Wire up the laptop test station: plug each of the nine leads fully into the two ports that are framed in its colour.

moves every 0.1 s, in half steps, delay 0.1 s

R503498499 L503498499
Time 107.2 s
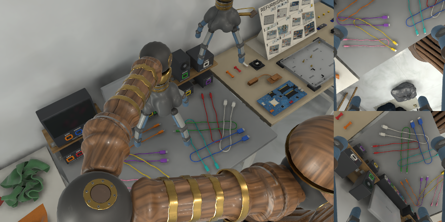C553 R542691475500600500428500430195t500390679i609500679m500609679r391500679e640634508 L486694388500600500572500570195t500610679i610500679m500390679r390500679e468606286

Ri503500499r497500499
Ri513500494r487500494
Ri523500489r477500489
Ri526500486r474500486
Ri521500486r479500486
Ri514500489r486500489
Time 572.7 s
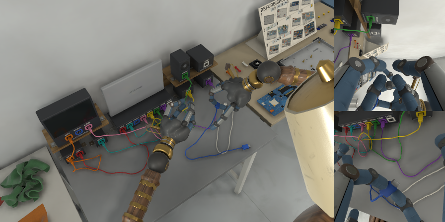C553 R539746444435575510574566488015t500483662i616500677m500517662r384500677e683702403 L510739440541496591430435528024t500522679i522500678m500478679r478500679e445752278

R468484508505472548500 L505498498
R468488508502474549500
R467488509499478550500
R468490508499484552500e456600456
R467492505496488553500e451592458
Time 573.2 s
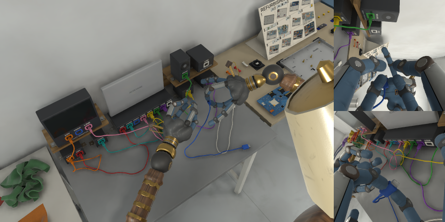C553 R530741446410543494542590502015t500483662i616500677m500517662r384500677e680721393 L510740440541496591430435529024t500522679i522500678m500478679r478500678e446752278

R468494503496494549500e441594456
R467496500496498542500 L501498498500502500500
R467496496498500530500 L512496499500508500500
R469496497499502517500 L523496502502514501500
R481498498 L528496502
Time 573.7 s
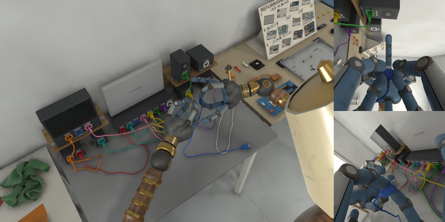C553 R520738447401505489505600500015t500483662i616500677m500517662r384500677e663746381 L513739440546495589432435532024t500522679i522500678m500478679r478500679e440746282

R495500498499500502500 L524496500
L521496498
L514496498
hold
hold
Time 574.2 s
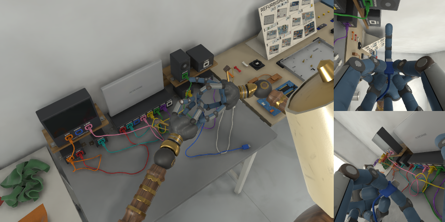C553 R520739447401504489504600500015t500483662i616500677m500517662r384500677e662747381 L518739441547495588432434533024t500522679i522500678m500478679r478500679e442748284

hold
hold
hold
hold
hold
L502498495498498504500t500494500i496500500m500505500r505500500e518516495
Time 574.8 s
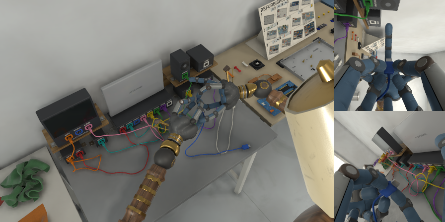C553 R519739447401504489505600500015t500483662i616500677m500517662r384500677e662747381 L518739441547495588432434533024t500522679i522500678m500478679r478500679e442748284

L502498495498494505500t500490500i490500500m500510500r510500500e536530488
L501498494498496504500t500495498i494500497m500506497r506500497
L500498496t500498500i499500500m500501500r501500500
Lt500497500i497500501m500501500r501500500
L501498498t500495498i493500498m500509497r508500497
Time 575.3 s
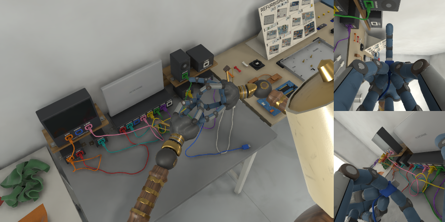C553 R519739447401505489505600500015t500483662i616500677m500517662r384500677e662747381 L518739440545498589433433532012t500515679i516500679m500483679r483500679e447752282

L503498497t500489494i484500491m500518491r517500491
L504498495t500494496i491500494m499512494r512500494
Lt500498500i496500498m499507497r507499497
Rt500508495m500487491 Lt500498500i496500498
Rt500503498m500495497 Lt500498499
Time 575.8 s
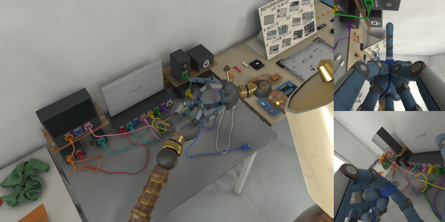C553 R520739447401505489505600500015t500483662i616500677m500517662r384500677e662747381 L519739440545498589433433532005t500511677i512500677m501487678r486502678e447752281

Rt500499500m500501500 Li495500497
Rt500499500 Lt500497498r507498496
Rt500498500m500502500
Rt500498499m500502499
Rt500494500i507500497m500506500r493500497 Lm498507496
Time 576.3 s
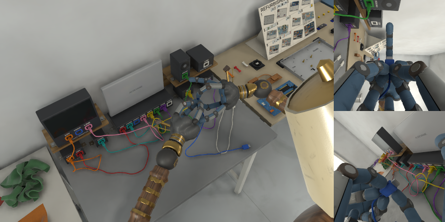C553 R519739447401505489505600500020t500480663i616500677m500520662r384500677e662747381 L519739440545498589433433532004t500511677i512500677m502487678r486502678e447752282

Rt500494500i518500490m500506500r482500490 Lt500496498i493500496m498508495r509498495
Ri520500488m500505501r480500488 Li492500496m499510495r510498495
Ri520500487r480500487 Lt500497499i495500498m499507497r507498497
Ri514500490r486500490
Li495500497m498507496r507498496
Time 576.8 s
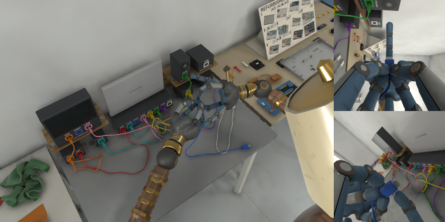C553 R519739447401505489505600500032t500474662i641500662m500526662r359500662e662747381 L519739440545498589433433532004t500511678i512500678m502487679r486502679e447752282

Ri505500496r495500496 Lt500496498i493500496m498509495r509498495
Rt500500501 Lt500495497i492500495m498510494r510498494
Lt500494497i491500495m498511494r511498494
Lt500495497m498510494
Lt500497498i495500497m498507496r507498496
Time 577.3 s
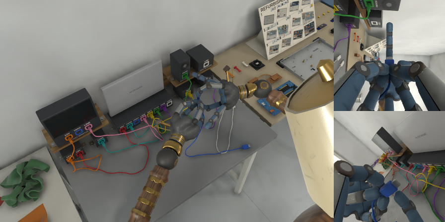C553 R519739447401505489505600500032t500474663i646500658m500526662r354500658e662747381 L519739440545498589433433532003t500510677i512500677m502487678r487502678e447752282

R501498498
R512496499 Lt500499500i497500499m498505498r505498498
R522496499 L497498497499498502500t500497498i494500497m499508496r508498496
R533494500500500496500 L485500495499498506500t500496498i493500496m499509495r509498495
R539494500501500487500 L468502494497496512500t500494497i491500495m499511494r511499494e488496492
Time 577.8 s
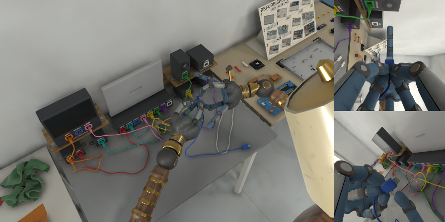C553 R524738448401506489506600500032t500474663i646500658m500526662r354500658e665746380 L518739440544499590434432532004t500511678i512500678m502487679r486501679e447753281

R544492500504500476500 L459506495495492522500t500494497i490500495m498512494r512499494e503506488
R545490498505500465500 L457508494492488533500t500493496i489500494m498513493r513498493
R547490497504502458500e559412540 L455510493487486543500t500496498i493500496m498509495r509498495
R547490497503506453500e546422534 L452512494486484546500i494500497m498508496r508498496
R546490496502512451500e549406537 L447514496486484546500
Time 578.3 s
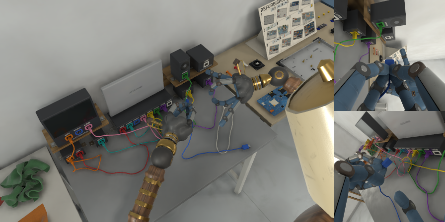C553 R536738448406534492534594502032t500474663i646500658m500526662r354500658e679730386 L506743439533518593453418533003t500510678i511500678m501487679r487502679e449754278

R546492495502516452500 L445514495486484546500t500502501i501500501m499500500r500498500
R545496492501520454500 L443516496485486548500t500497498i495500497m499507496r507498496
R542498488498524455500 L444518497485486548500t500493496i488500493m499514492r514498492
R539500487496526456500 L443520496485486548500t500501501i500500501m498502500r503498500
R539500487494526455500 L444522497483488547500e475470535
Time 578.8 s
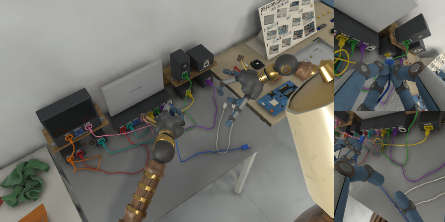C553 R551739447433574509573567490032t500474663i646500658m500526662r354500658e692694398 L488749438504542591492410542004t500511678i512500678m502487679r487501679e443749284

R537504486491526457500 L444522499481488546500t500501501e478468538
R533506484490526458500 L445524501481488546500m498503498r504498498
R532508482488526459500 L446524502483488547500m497504498
R531510481484528458500 L449526501483488547500m497505497r505498497
R523510484484522467500 L461522500484490536500
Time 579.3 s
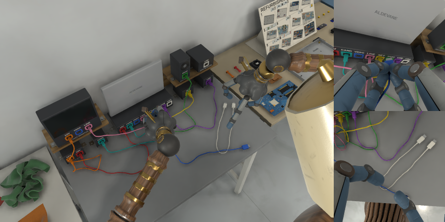C553 R561741445466593513587536466032t500474663i646500658m500526662r354500658e687674408 L473756439476551582522420556007t500512679i513500680m501486680r486501680e438741292

R509504489492510483500 L482510501492496518500m497505497
Lm497505497r505497497
Lm496506497r506497497
hold
hold
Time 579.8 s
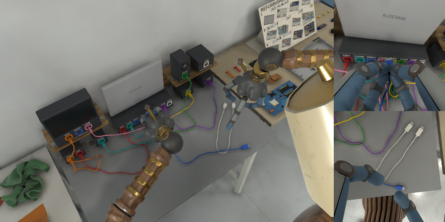C553 R564743443478597511587525458032t500474663i646500658m500526662r354500658e681667413 L469758439467552579530427561007t500512679i513500680m501486680r486501680e436737297

R518520480486524478500 L460528506489494526500m496507496r507497496
R540540461474548460500 L427552516479488547500
R535546456479552469500 L437550518484492535500i499500499r508496496
R528548453491550487500 L466538513494496513500m496508496
R522550446497548497500 L487536505m495508496r508496496
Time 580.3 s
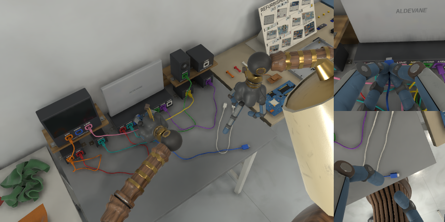C553 R571751436499600500571501430032t500474663i646500658m500526662r354500658e674664419 L457768442451551571541442570006t500512679i513500679m501486679r486501679e436733304

R516552446501546498500 L499540497
R507556450501544498500 L500544496r509496496
R499560453500544500500 L497546497
R493560457500538500500 L499540497m495509495r509496495e514518493
R492558464500530500500 L502534495
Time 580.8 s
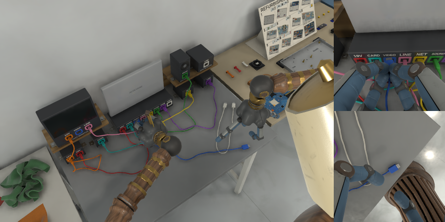C553 R574768422500600500534500406032t500474663i646500658m500526662r354500658e676676416 L456780443450550570541442570006t500512679i513500679m501487680r487501680e438736303

R494550473500518500500 L503524493m494509495r509495495
R497540483 L503516493m494509495r509495495
R498520490 L503510493m494510495
R498504495500500500500 L502506496r510495495
Lm493510495
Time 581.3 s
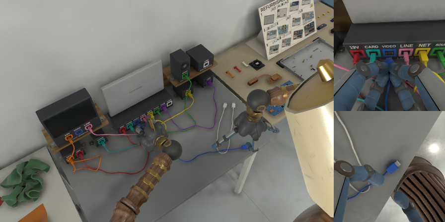C553 R573778418500600500524500403032t500474663i646500658m500526662r354500658e674686416 L457785442450551571541442570006t500512679i513500679m501487679r487501679e441739301

Lm493510494r510494494
hold
hold
Lm492511494r510494494
hold
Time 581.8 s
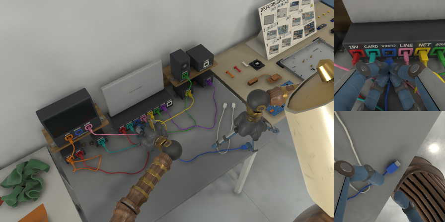C553 R573778418500600500523500403032t500474663i646500658m500526662r354500658e674686416 L457785442450551570541442571006t500512679i513500679m501487679r487501679e441739302

Lr511494494
hold
hold
Lm492511493r511493493
hold
Lr512493493
Lm491512493
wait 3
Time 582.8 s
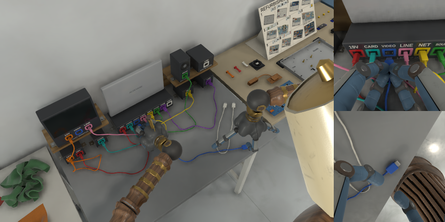C553 R573778418500600500523500403032t500474663i646500658m500526662r354500658e674686416 L457785442450551570541442571006t500512679i513500679m501487679r487501679e441739302

Lr513492493
hold
Lm490513493
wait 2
L499498497501502503500
L498496499499502506500m490513492r514492492
L497494503499502508500
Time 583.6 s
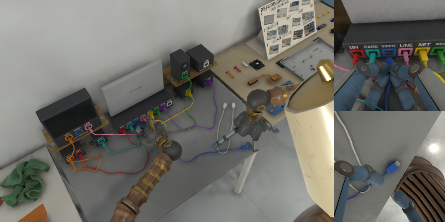C553 R573778418500600500523500403032t500474663i646500658m500526662r354500658e674686416 L457785442450550571543443570005t500512679i513500679m500487679r487501679e440739301

L497494503500504509500
L497496503
L494496504m490514492
L494498504500500500500m490514491r515491491
L497500503
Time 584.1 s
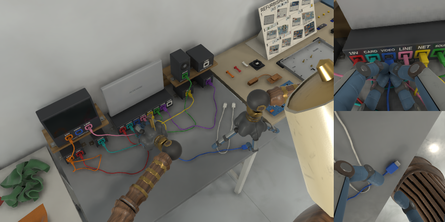C553 R573778418500600500523500403032t500474663i646500658m500526662r354500658e674686416 L455784444449548572547445570005t500512679i513500679m500487679r487501679e440737303

L497500503
hold
L497498501
L497500501
L497500501r516491491
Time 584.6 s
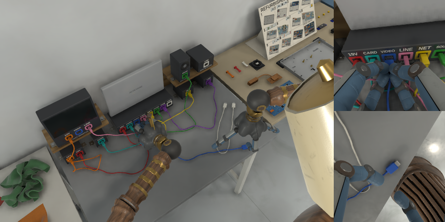C553 R573778418500600500523500403032t500474663i646500658m500526662r354500658e674686416 L455785444449548572547446570005t500512679i513500679m500487679r487500679e440737304

L497498501
L497498503m490515491r516491490
L494496504
hold
hold
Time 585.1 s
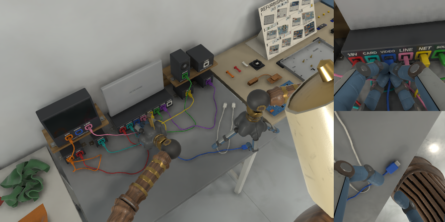C553 R573778418500600500523500403032t500474663i646500658m500526662r354500658e674686416 L455785445449548571547446570005t500512679i513500679m500487679r487500679e440737304

Lr517491490
L493498506m490515490
L492498507m489516490
Lr517491489
hold
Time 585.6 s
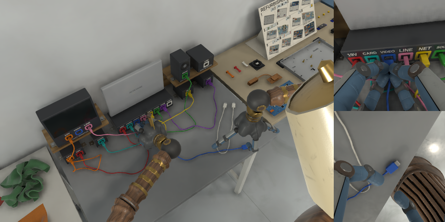C553 R573778417500600500523500403032t500474663i646500658m500526662r354500658e674686416 L455785445449548571547446570006t500512679i513500679m500487679r487500679e440737304

hold
L495496502502498496500r518491489
L497498497502498495500m489517490
L501500492503498493500
L504500486503498493500r518491489
L507498484502498495500m489517490
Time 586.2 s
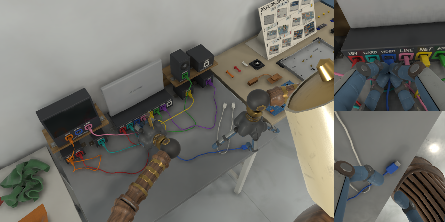C553 R573778418500600500523500403032t500474663i646500658m500526662r354500658e674686416 L455785444450550571543443570005t500512679i513500679m500487679r487500679e440738303

L507498484r519491489
R501498498 L506498487
L504498491m489517489
Lr519490488
hold
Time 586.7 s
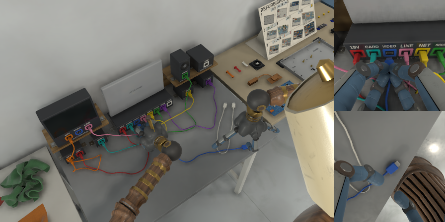C553 R573778418500600500523500403032t500474663i646500658m500526662r354500658e674686416 L457785441451550571541442570005t500512679i513500679m500488679r487500679e440739301

hold
L499498502498502505500
L498498504496502509500
L498500505495502511500
L498500505495502511500
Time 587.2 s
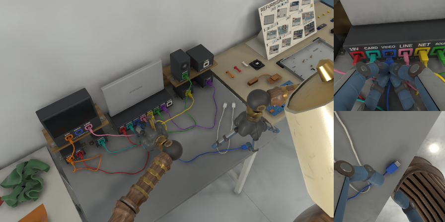C553 R573778418500600500523500403032t500474663i646500658m500526662r354500658e674686416 L456785442449549570545445571005t500512679i513500679m500488679r488500679e440738302

L495498506
L493498506499500502500m488518488r519490487
L495498502
L497498501
L499500502
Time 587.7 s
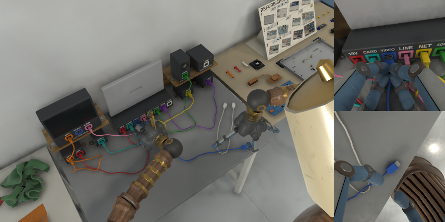C553 R573778418500600500523500403032t500474663i646500658m500526662r354500658e674686416 L455785444447549570547449572005t500512679i513500679m500488679r488500679e440736305

L499500502
L497500501
L495500502
Lr520489487
L494498504
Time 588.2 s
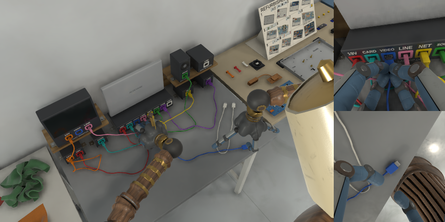C553 R573778418500600500523500403032t500474663i646500658m500526662r354500658e674686416 L455786444448549570547449572005t500512679i513500679m500488679r487500679e440736306

L493498506
hold
L493498506
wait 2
L495498502503500497500
L496498498506498492500r521489487
L498500495505498489500
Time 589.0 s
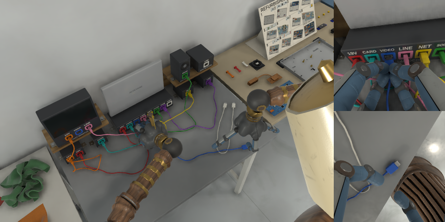C553 R573778418500600500523500403032t500474663i646500658m500526662r354500658e674686416 L455785444448549570546447571005t500512679i513500679m500488679r487500679e440736306

L500500491505498489500m488519488
L504498486
L509498484
L508498486501500498500
L504498491
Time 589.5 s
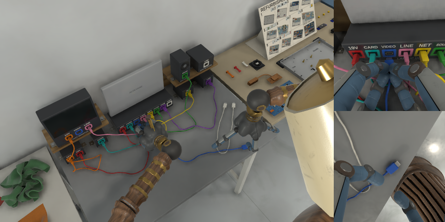C553 R573778418500600500523500403032t500474663i646500658m500526662r354500658e674686416 L457786442451551571542443570005t500512679i513500679m500488679r488500679e440738302

Lm487519488
hold
hold
hold
L498496499499502506500
L497492503498502510500
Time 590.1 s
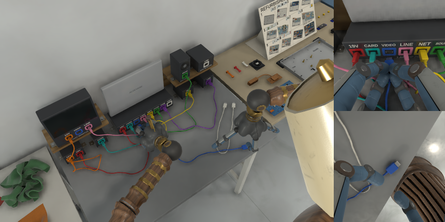C553 R573778418500600500523500403032t500474663i646500658m500526662r354500658e674686416 L457786442451551571542443570005t500512679i513500679m500488679r488500679e440738301

L496492505497502512500e504494515
L496492505498502510500
L496494505498500505500
L496496505499500502500r521488486
L496498505
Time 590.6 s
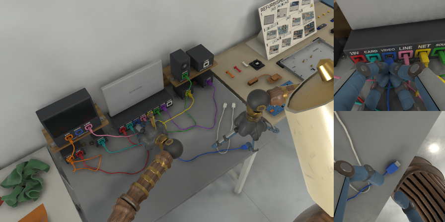C553 R573778418500600500523500403032t500474663i646500658m500526662r354500658e674686416 L456784443448549570547448571005t500512679i513500679m500488679r488500679e440737304

L495498502
L497498501
L497500501m487519487
Lr522488486
L497500501
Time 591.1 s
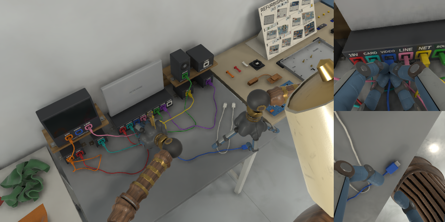C553 R573778418500600500523500403032t500474663i646500658m500526662r354500658e674686416 L455785444448549570547448571005t500512679i513500679m500488679r488500679e440736305

hold
L495498502
hold
L495498502
L495498502504500495500
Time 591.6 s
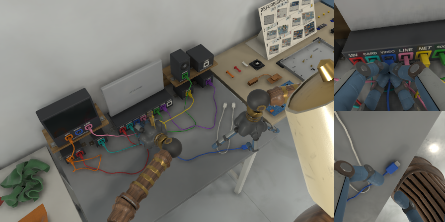C553 R573778418500600500523500403032t500474663i646500658m500526662r354500658e674686416 L455785445448549570547448571005t500512679i513500679m500488679r488500679e440736305

L493496501509500491500m486520487
L493496501509500489500
L493498501506500492500
L497498503498500504500r522488485
L498500504491500516500
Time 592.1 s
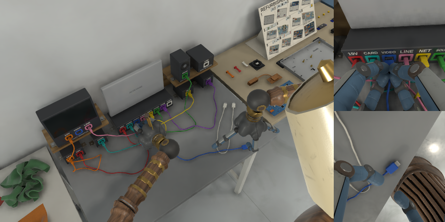C553 R573778418500600500523500403032t500474663i646500658m500526662r354500658e674686416 L455784445451549572543442569005t500512679i513500679m500488679r488500679e440738302

L498500504489500519500
L498498504491500516500
L498498504492500512500
L497498503496500509500
L495498502502500501500
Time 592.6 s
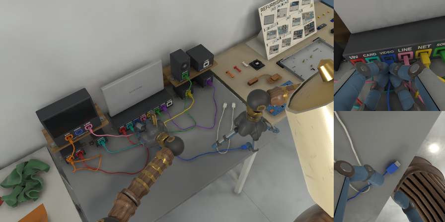C553 R573778418500600500523500403032t500474663i646500658m500526662r354500658e674686416 L455784445444548568551455574005t500512679i513500679m500488679r488500679e441734309

L493498501506500492500
L493498501506500492500
hold
Lm486521487r523488485
Lm486521487
L495500502503500499500m486521486
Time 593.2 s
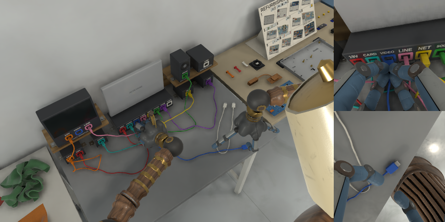C553 R573778418500600500523500403032t500474663i646500658m500526662r354500658e674686416 L455784445446549569549451572005t500512679i513500679m500488679r488500679e440735307

L492500503503500497500
L491498505504500495500
L491498505r523488484
hold
L493500506
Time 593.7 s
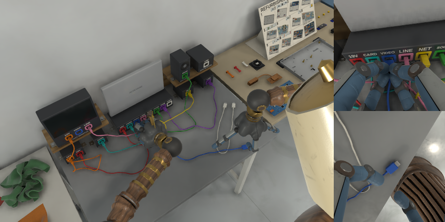C553 R573778418500600500523500403032t500474663i646500658m500526662r354500658e674686416 L455784445448549570547449572005t500512679i513500679m500488679r488500679e440735306

hold
hold
L491498509
L488498512
L486498516
L483500519
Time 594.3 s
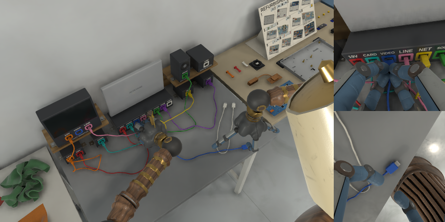C553 R573778418500600500523500403032t500474663i646500658m500526662r354500658e674686416 L455784445448549569547449572005t500512679i513500679m500487679r487500679e440735307

L484500517
L483498519r524488484
Lm486522486
L484498517
L487498509m486523485
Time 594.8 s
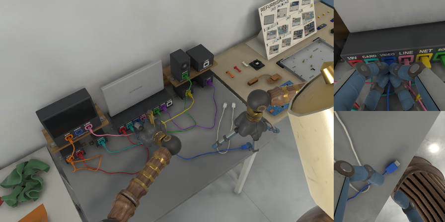C553 R573778417500600500523500403032t500474663i646500658m500526662r354500658e674686416 L454785446447550569547449572006t500512679i513500679m500487679r487499679e441735308

L493498501r525489483
L496498498
L496498498m487524485
Lr525489483
Lr525489483
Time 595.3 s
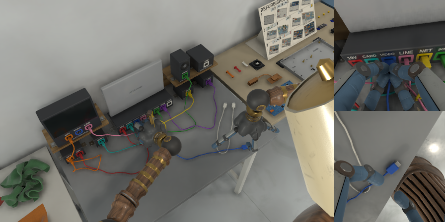C553 R573778418500600500523500403032t500474663i646500658m500526662r354500658e674686416 L454785446447549570547449572005t500512679i513500679m500487679r487500679e440735307

L497496501r525489483
hold
R501502498 Lt500496500i496500500m493513493r514494492
R509518500500506500500 L498498499t500494500i494500500m498504498r504498498
R516536503500510500500 L499498497t500494499m500502499r502499499
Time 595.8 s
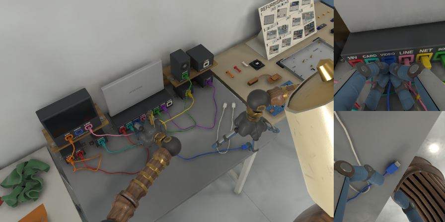C553 R574780418500600500522500402032t500474663i646500658m500526662r354500658e675687415 L454785446447549570547448571004t500511680i512499681m500487680r486500680e440735307

R516550503e509534484 Lt500492499i491501500m500502499r502499499
R509556500500502500500e501540487 L501500498498500499500t500494500i494501500r504499499
R503548499 L498500499496500498500t500506498i505501497m499497498r498499498
R501536498 L497498503494500495500t500513497i512501496m499491497r492499497
R501524498 L495498502490500493500t500515498i519502499m499486497r487499497
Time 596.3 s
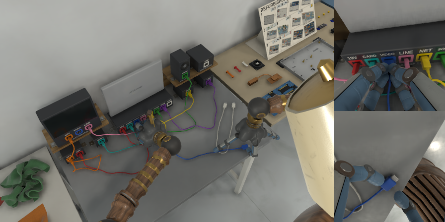C553 R576793419500600499519499402032t500474663i646500658m500526662r354500658e676694412 L454785446448550569547449572007t500511681i512499681m500485679r485501679e440735307

R499516497t500503500m500498501 L497496501488500492500t500512499i512501499m500485499r486499499
R499506497t500505500m500496501 L498496499490500493500m501487501r487501501
R500502496t500505500m500495500 L501496498490500493500t500502499r490502502
Rt500505500m500495500 L501494498494500495500m502492503r492503503
Rt500504500m500495500 L501492498496500498500m502494504r493503503e492482512
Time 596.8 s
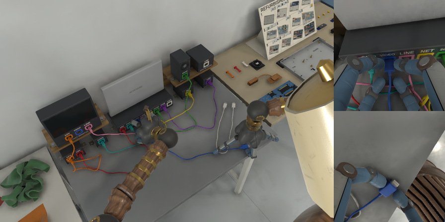C553 R576796419500600500519500402023t500479662i646500658m500522662r354500658e676696412 L454784447452560563544454577034t500526679i526500679m498472676r473498676e439731310

Rt500504501m500496501 L503486493498500499500m503495504r494504503e486474511
Rt500501500m500499500 L505480489m503497503r495504503e485476509
Rt500503498i498500502m500495497r502500502 L507472484m502499502r497504503e486484502
R501500498t500505496i494500505m500491494r506500506 L510464478502500496500m501501501r499502502
R501494498t500506496i491500508m500490494r510500508 L511450470507500490500m500505500r504500501
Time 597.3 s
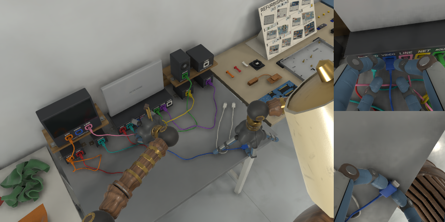C553 R576796419500600500519500402017t500482662i645500659m500519662r354500658e676696412 L455779444452561563544454577038t500526679i526500679m501468680r467502680e435726311

R501486498i492500507 L509440465514500482500t500498500i497500500m499505499r505498499
R499478497i492500506r508500506 L507444464522500475500t500497500m499508499r508498499
R499474497i492500506r508500506 L505450465526500468500t500498500i497500499m499505498r506499498
R499468497i494500504r508500505 L502454466527502464500t500496498i493500497m500509496r510500496
R501462498r508500505 L500458467527502464500t500499500i499500500m500502499r502500499
